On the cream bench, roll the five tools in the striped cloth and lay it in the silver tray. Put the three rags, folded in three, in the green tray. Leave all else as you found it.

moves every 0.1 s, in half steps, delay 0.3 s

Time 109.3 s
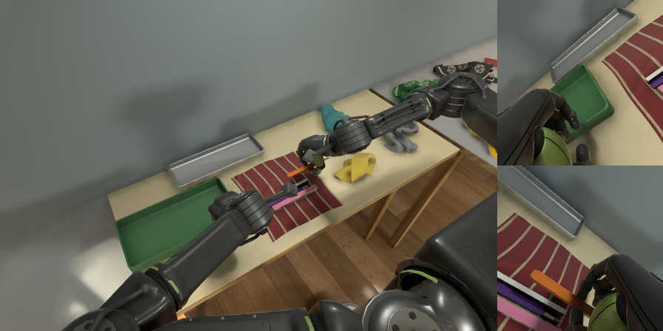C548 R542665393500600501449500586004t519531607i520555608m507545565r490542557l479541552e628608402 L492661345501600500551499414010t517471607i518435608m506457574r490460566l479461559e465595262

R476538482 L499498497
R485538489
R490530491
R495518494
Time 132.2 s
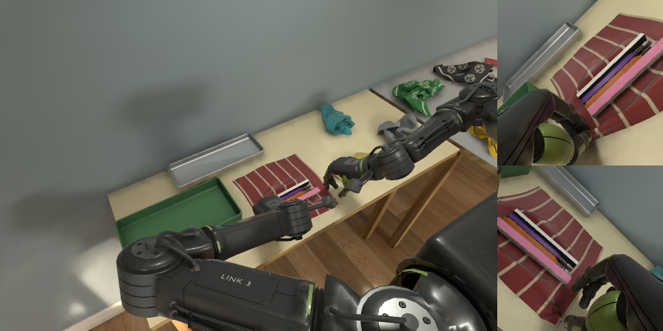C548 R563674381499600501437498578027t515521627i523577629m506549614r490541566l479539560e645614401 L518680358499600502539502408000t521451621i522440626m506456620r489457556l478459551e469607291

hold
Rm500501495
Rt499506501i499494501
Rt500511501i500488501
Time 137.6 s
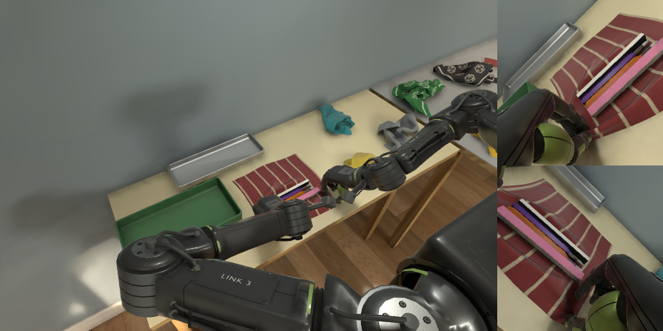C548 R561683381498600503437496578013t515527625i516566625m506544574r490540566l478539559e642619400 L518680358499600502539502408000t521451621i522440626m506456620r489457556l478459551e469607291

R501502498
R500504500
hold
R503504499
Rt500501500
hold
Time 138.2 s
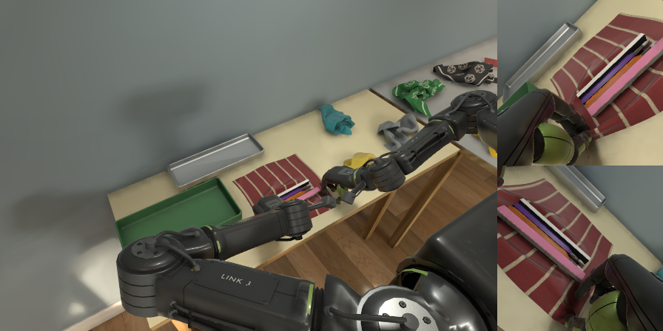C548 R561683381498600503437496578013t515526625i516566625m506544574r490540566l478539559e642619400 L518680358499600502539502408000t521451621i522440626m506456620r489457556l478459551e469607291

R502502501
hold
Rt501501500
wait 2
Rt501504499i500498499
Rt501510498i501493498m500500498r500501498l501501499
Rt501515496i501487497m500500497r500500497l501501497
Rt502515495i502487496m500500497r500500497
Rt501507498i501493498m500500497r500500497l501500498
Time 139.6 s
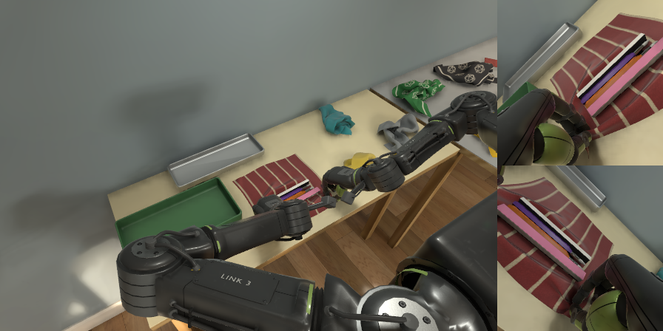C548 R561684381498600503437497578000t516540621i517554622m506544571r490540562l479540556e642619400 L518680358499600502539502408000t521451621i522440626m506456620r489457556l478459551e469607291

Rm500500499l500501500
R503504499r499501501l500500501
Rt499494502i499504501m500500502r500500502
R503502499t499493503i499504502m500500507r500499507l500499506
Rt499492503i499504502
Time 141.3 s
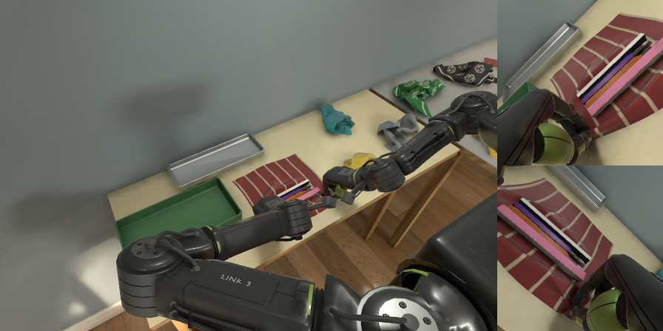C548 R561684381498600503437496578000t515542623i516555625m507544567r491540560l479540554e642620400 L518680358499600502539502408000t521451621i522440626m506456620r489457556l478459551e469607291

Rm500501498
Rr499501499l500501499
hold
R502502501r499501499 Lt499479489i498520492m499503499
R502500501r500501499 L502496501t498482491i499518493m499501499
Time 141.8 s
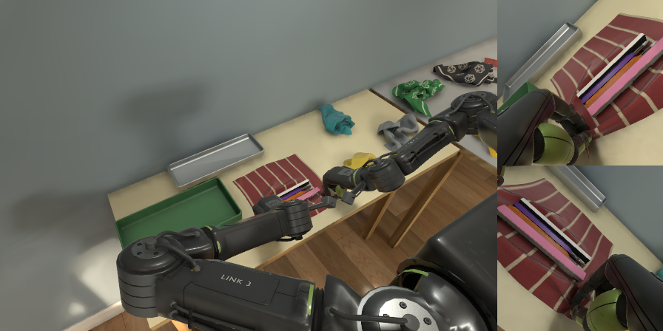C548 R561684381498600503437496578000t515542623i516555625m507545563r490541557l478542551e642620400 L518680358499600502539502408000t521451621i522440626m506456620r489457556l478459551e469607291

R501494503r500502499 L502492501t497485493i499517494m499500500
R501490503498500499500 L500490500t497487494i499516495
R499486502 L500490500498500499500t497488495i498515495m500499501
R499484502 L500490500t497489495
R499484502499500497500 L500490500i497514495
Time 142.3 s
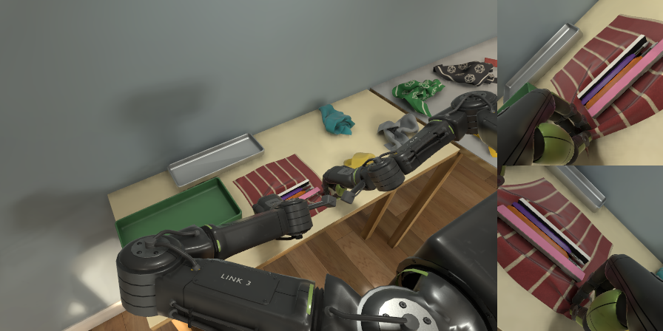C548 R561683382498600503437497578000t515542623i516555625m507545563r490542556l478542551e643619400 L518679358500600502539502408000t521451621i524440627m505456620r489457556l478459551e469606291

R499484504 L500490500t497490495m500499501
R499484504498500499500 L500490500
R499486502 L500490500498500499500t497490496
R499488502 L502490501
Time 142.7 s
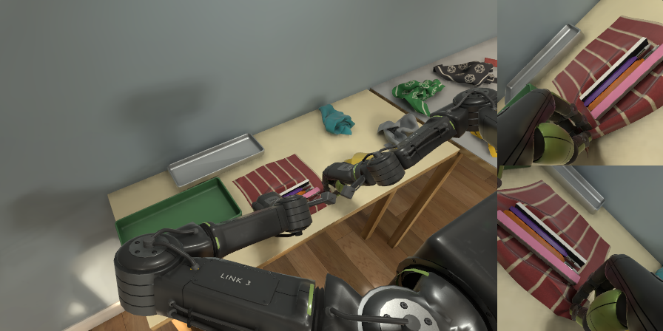C548 R561680382499600501437499578000t515542623i516555625m507545563r490543556l478542551e643618400 L518677358500600501539501408000t520451622i524440627m505455620r489457556l478459551e469605291

R499490502499500497500 L502492501t497491496
R500492500 Lt497491496
R501496498500500500500 L500496500
hold
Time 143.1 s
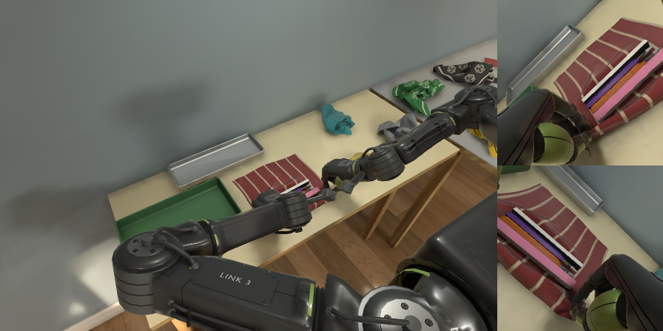C548 R560678383500600500437499578000t515542623i516555625m507545563r490543556l478542551e643616401 L518676359500600500539500408000t520451622i524440627m505455621r489457556l478459551e469604291

R503498499
hold
hold
R500494500 L500496500
R501492503498500499500 L498494499498500499500
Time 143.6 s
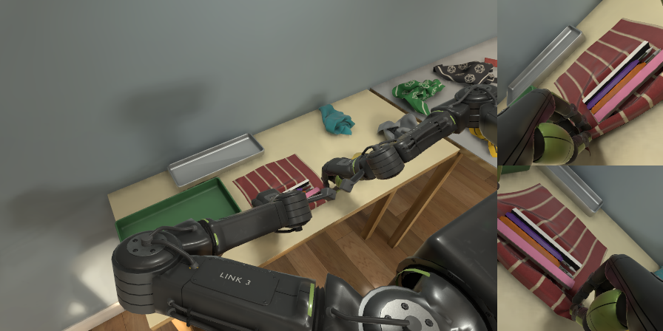C548 R560677383500600500437500578000t515542623i516555625m507545563r490543556l478542551e643615401 L517675359500600500539500408000t520451622i524440627m505455621r489457556l478459551e469603291

R500488506497500497500 L497490501496500499500
R500486508497500497500 L497486503496500499500
R500486506497500497500 L496486505496500499500
R500486506497500497500 L495488503494500498500
R500486508496500499500 L495488503494500498500
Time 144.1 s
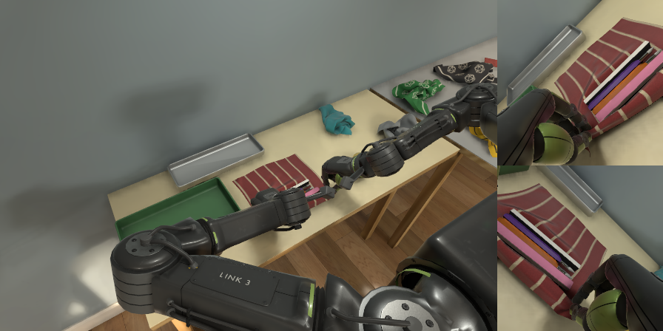C548 R560676384501600499437502578000t515542623i516555625m507545563r490543556l478542551e643614401 L517674359501600499539498408000t520451622i524440627m505455621r489457556l478459551e469602291

R498488508494500498500 L494488505496500499500
R498490506495500496500i502488495 L496492505496500499500
R498492506497500497500e495488503 L496492505494500498500
R498494506497500497500t500498502i500500502m499498511r500497510l501497508e495486503 L496492505
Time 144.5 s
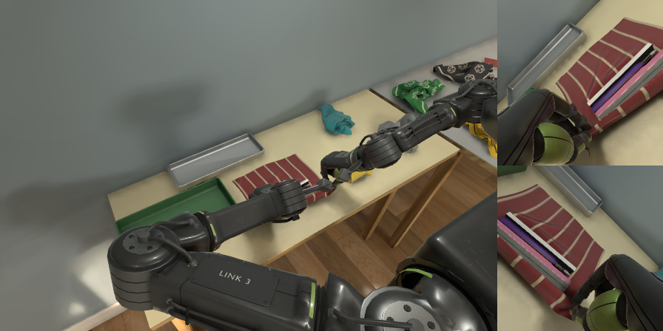C548 R560673386503600496437505578000t515543622i517553624m507545563r490543556l478542551e643612402 L516672360502600495539495408000t520451622i524440627m505455621r489457556l478459551e469600291

Rt500499502 L499494504498500499500
Ri500498501
Rt501503499i501494498m500501503
Rt501505498i501493497m500501500
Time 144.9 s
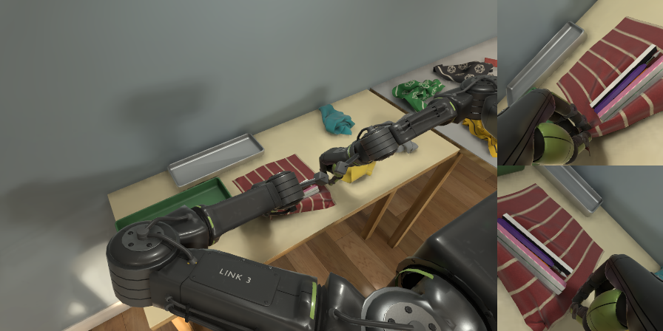C548 R559672387505600493437509578000t515543622i517553624m507545563r490543556l478542551e642610402 L515671361503600492539491408000t520451622i524440627m505455621r489457556l478459551e469598292

R502498494502498501500t500498499i500500499
R501498490503496503500t500490500i499511500m501500500
R500502485505496504500t500485500i498515500m500500501
R501504484505494504500i499514500
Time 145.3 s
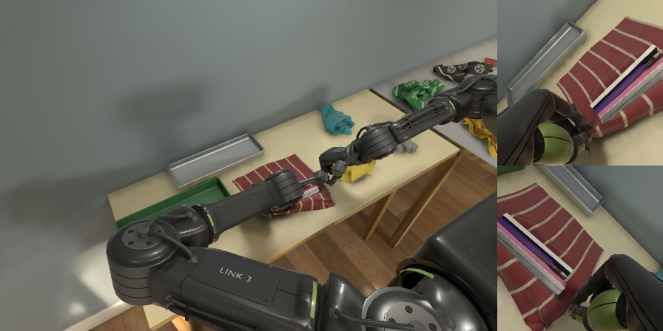C548 R559672388506600492437510577000t515541624i517552626m506543574r490540566l479539559e642609402 L515670362503600491539491408000t520451622i524440627m505455621r489457556l478459551e469598292

R501508484505494506500
R501510484506494506500
R501512484507496504500
R500516485505498504500
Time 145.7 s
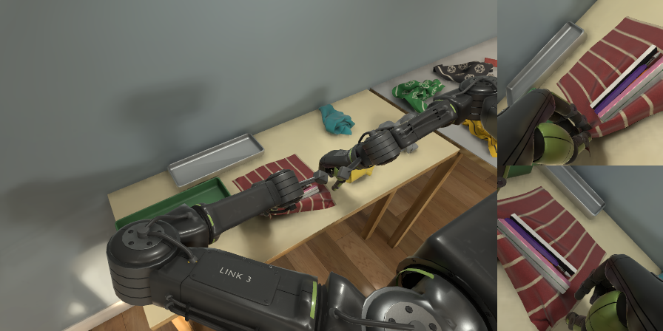C548 R559672385504600496434506575011t515528624i515565625m506544574r490540566l479539559e642610402 L515670362503600491539491408000t520451622i524440627m505455621r489457556l478459551e469598292

R502520488505500504500
R501522490503500503500
R500524492503500503500
R500522494
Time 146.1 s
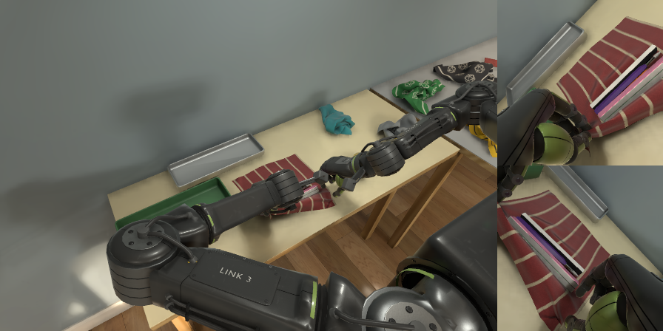C548 R559676382500600500432500573015t515526624i516568625m506544575r490540566l479539559e642614401 L515670362503600491539491408000t520451622i524440627m505455621r489457556l478459551e469598292

R501516496501500503500
R501510498
hold
hold
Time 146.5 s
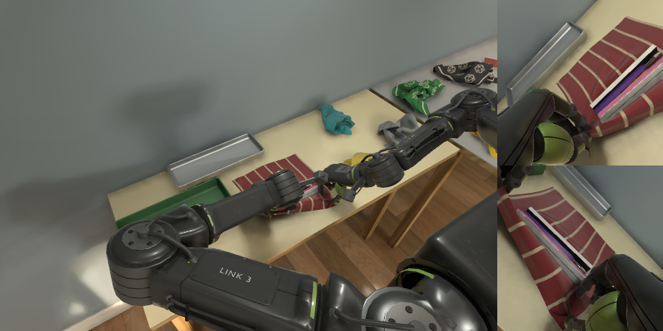C548 R559681380498600502432497573015t515526624i516568625m506544575r490540566l479539559e641618400 L515670362503600491539491408000t520451622i524440627m505455621r489457556l478459551e469598292

hold
R503500499
R503502499
R503504499
R500504500
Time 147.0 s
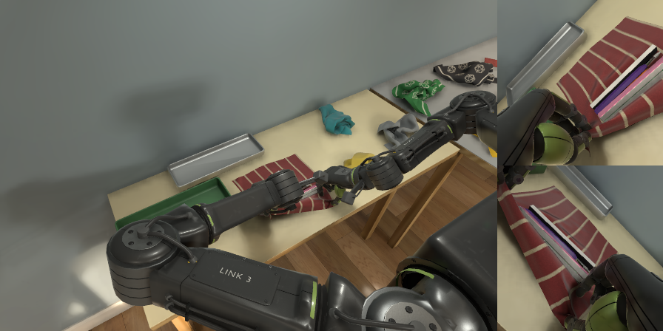C548 R558682380498600503432496573015t515526624i515568625m506544575r490540566l479539559e642619400 L515670362503600491539491408000t520451622i524440627m505455621r489457556l478459551e469598292

R500504500
hold
R503504499t501504500i500497500m500500499
Rt501508499i501493499m500500497r500500497l500501498
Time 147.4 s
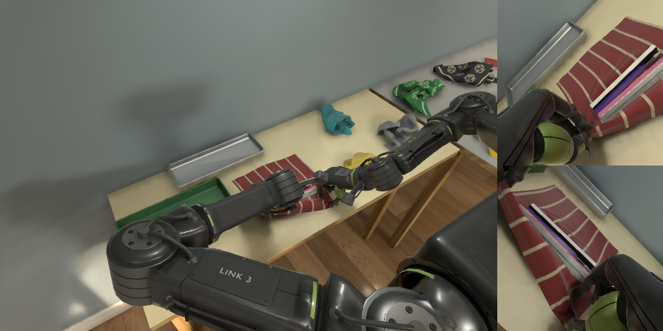C548 R558683380497600503432496573016t515525624i516568625m506544575r490540566l479539559e642620400 L515670362503600491539491408000t520451622i524440627m505455621r489457556l478459551e469598292

Rt501509498i501492498l501500497
Rt500506499i500495499m500500497r500500497l501500497
Rt500501500i499499500m500500497r500500497l501500498
Rt500498501i499502501m500500497l500500498
Rm500500497r500501498l500501499
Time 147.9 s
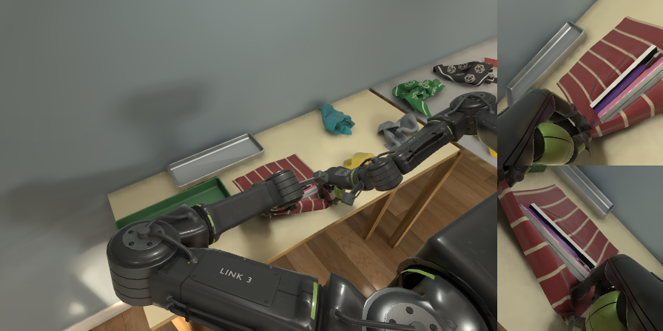C548 R559683380498600502432497573007t515531623i516562624m506544572r490540564l479539557e642620400 L515670362503600491539491408000t520451622i524440627m505455621r489457556l478459551e469598292

Rm500500499
Rt500497501i500502500m500500501r500501501l500500501
R503504499m500500506r500499506l500499505
Rt500502500i500496499m500500505r500499504l500499504
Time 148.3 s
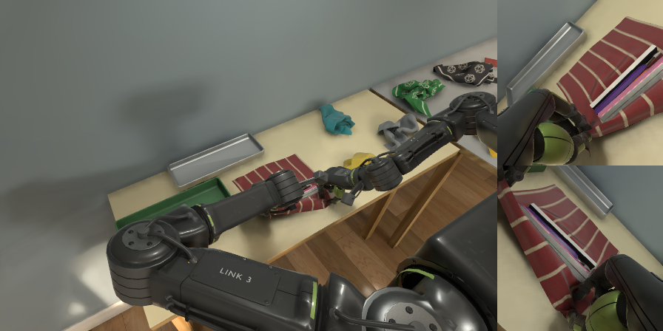C548 R558684381497600503432496573005t515533623i516562625m506544568r490541560l479540555e642620400 L515670362503600491539491408000t520451622i524440627m505455621r489457556l478459551e469598292

Rt501508498i501490497m500499500r499500500l500501500
Rt501515496i502484495m500500497r500500497l501500497
Rt502518494i503483494l501501497
Rt502517493i503485493m500500497r500500497l501501498
R501502498t502515494i503485494m500500497l500500498
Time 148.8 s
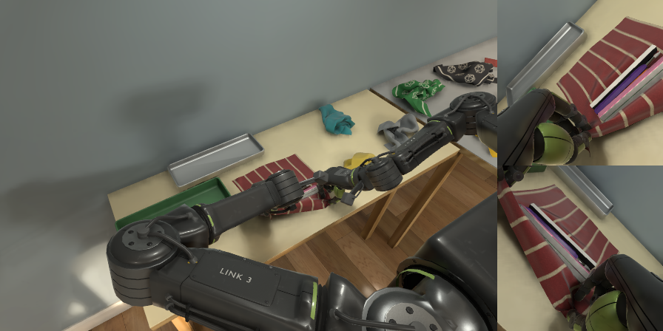C548 R558684381497600503432496573004t515533623i516561624m506544573r490540565l479539559e642620400 L515670361503600491539491408000t520451622i524440627m505455621r489457556l478459551e469598292

Rt501513495i502488495m500500497r500500497l500500498
Rt500510497i500490497m500500497r500501497l500500498
R501504496t500506498i499493498m500500497l500501498
Rt500508498i500492498r500501498l500501498
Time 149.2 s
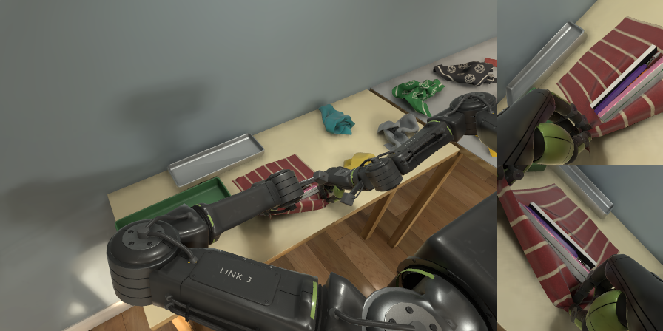C548 R559684381498600503432496573000t517540622i518554622m506544569r490540561l479540555e642620400 L515670362503600491539491408000t520451622i524440627m505455621r489457556l478459551e469598292

Rt501509497i501491497m500501498r500501498
Rt501512496i501488495r500501499l500501499
R504504499t502518492i503482491
Rt503520492i504480491r499501499
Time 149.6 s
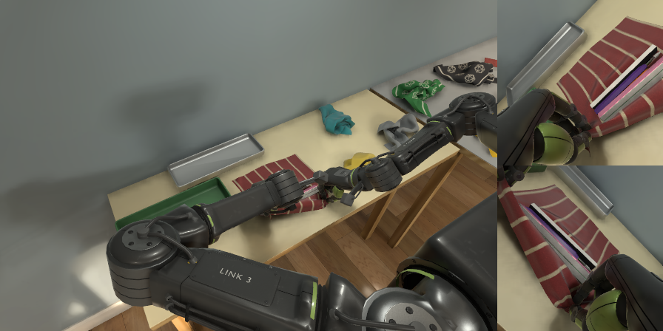C548 R558684380497600503432496573000t515541622i517554624m506544564r490541557l478541552e642620400 L515670361503600491539491408000t520451622i524440627m505455621r489457556l478459551e469598292

Rt503521491i504480490
Ri504479490r500501499
Rt503522490i504478489
R503504499
Rm500501499
R503502499
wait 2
R503500499
R503496499
R500490500499500497500i503477489
R500486500
R497484501t503522490
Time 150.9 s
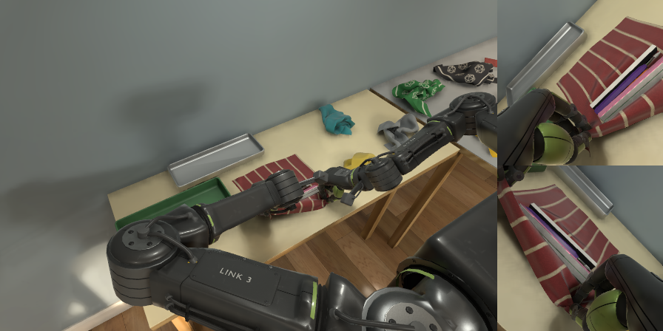C548 R558684381497600503432496573000t516541622i518554624m506546562r490543556l478542551e642620400 L515670362503600491539491408000t520451622i524440627m505455621r489457556l478459551e469598292

R499484502498500499500t503523489
R499484502i504477488
R499484502499500497500
R497486503497500497500i504477488
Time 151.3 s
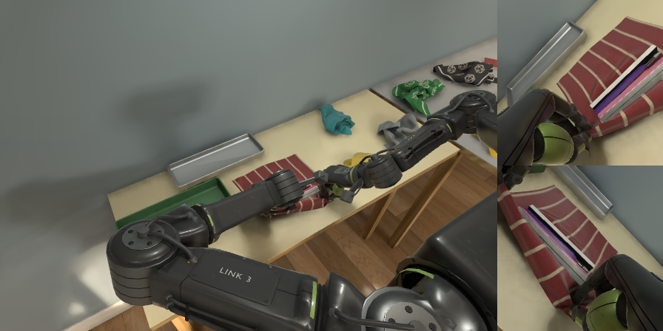C548 R558682381499600502432498573000t516541623i518553624m506545562r490543556l478542551e641619400 L515670362503600491539491408000t520451622i524440627m505455621r489457556l478459551e469598292

R497486503
R499486504499500497500
R499486504497500497500
R496486505
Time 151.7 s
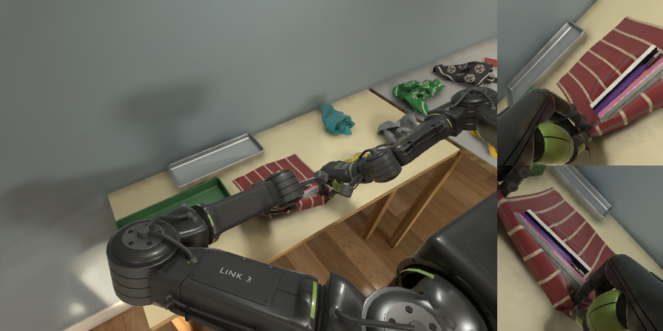C548 R558679381500600500432500573000t515541623i517553624m506545562r490543556l478542551e641617401 L515670362503600491539491408000t520451622i524440627m505455621r489457556l478459551e469598292

R498486506497500497500
R498486506497500497500
R496486507497500497500
R496488507497500497500
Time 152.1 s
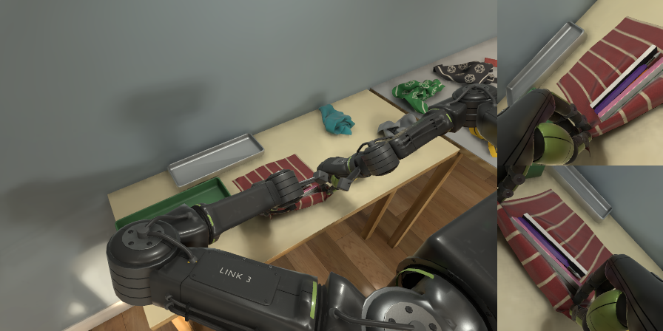C548 R557676383502600498432503573000t515541623i517553624m506545562r490543556l478542551e641615401 L515670362503600491539491408000t520451622i524440627m505455621r489457556l478459551e469598292

R496488507497500497500e496480505
R498490506497500497500e497486503
R499492504e499494502
R499496502498500499500
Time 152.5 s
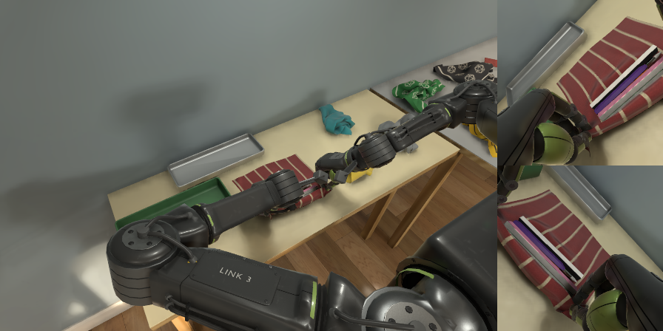C548 R556674384505600495432506573000t515541623i517553624m506545562r490543556l478542551e640613402 L515670362503600491539491408000t520451622i524440627m505455621r489457556l478459551e469598292

hold
hold
hold
hold
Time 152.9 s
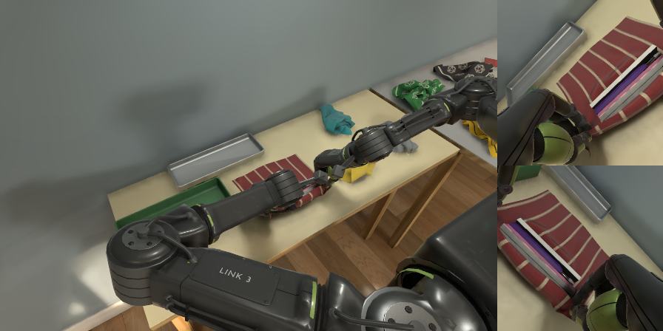C548 R555672386506600494432509573000t515541623i517553624m506545562r490543556l478542551e639610402 L515671362503600491539491408000t520451622i524440627m505455621r489457556l478459551e469598292

R502496501 L499496502
R499494504499500497500 L499494504498500499500
R496492507497500497500 L498494508496502499500
R496492507497500497500 L495494509494502498500
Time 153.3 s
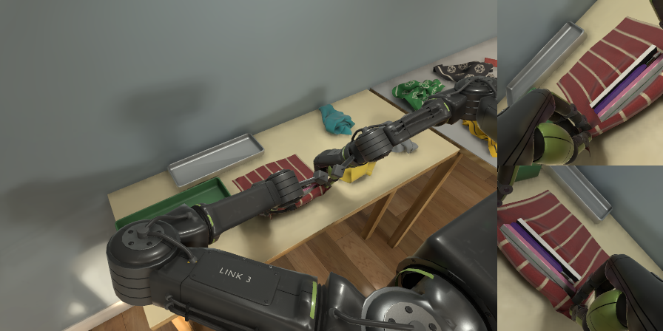C548 R555672386506600493432509573000t515541623i517553624m506545562r490543556l478542551e639610402 L515670362503600491539491408000t520451622i524440627m505455621r489457556l478459551e469598292

R496492507497498497500 L495492509495502496500
R495492509497498497500 L497492510497502497500
R495492509497500497500 L495494509496502499500
R495494509495500496500 L495494509494502498500
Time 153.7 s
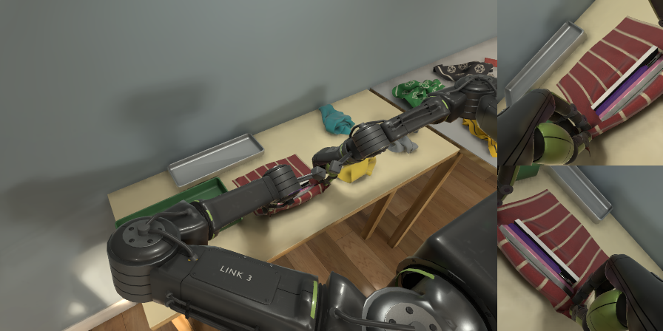C548 R555671387508599492433512573000t515541623i517553624m506545562r490543556l478542551e639609402 L514670363504599488538488408000t520451622i524440627m505455621r489457556l478459551e469597293

R494496511495500496500 L494494511494502498500
R494496511497500497500 L496496511496502499500
R495496509497500497500 L494496511496500499500
R495496509495500496500 L494496511496500499500
